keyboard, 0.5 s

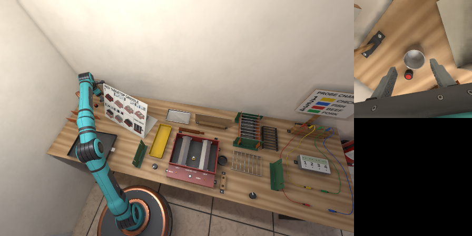R -723 1004 842, -6 100 6, 72 9 -69, 67. Base. Camera 1957, -6 86 52, 100 7 0

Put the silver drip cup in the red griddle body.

> f40
